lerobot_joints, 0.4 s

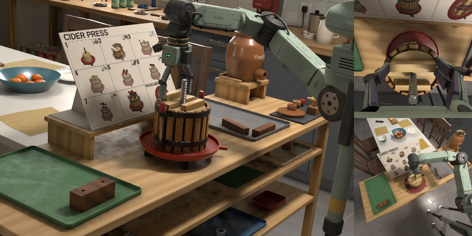R joints 9 115 -80 93 -65 98 74, 600 334 196, 0 0 -100, 24 -97 0, 99. Torso joints 586. Base. Camera -631 1433 657, 70 -64 -31, -65 -75 8
{"j1.pos": 9.5, "j2.pos": 114.6, "j3.pos": -80.2, "j4.pos": 93.2, "j5.pos": -64.8, "j6.pos": 97.5, "j7.pos": 73.9, "grip.pos": 83, "t1.pos": 585.9, "forward.pos": 0.0, "left.pos": 0.0, "turn_left.pos": 0.0}

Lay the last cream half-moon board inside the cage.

{"j1.pos": 9.7, "j2.pos": 113.5, "j3.pos": -81.3, "j4.pos": 94.8, "j5.pos": -65.9, "j6.pos": 95.9, "j7.pos": 74.4, "grip.pos": 75, "t1.pos": 585.9, "forward.pos": -0.1, "left.pos": 0.2, "turn_left.pos": 0.0}
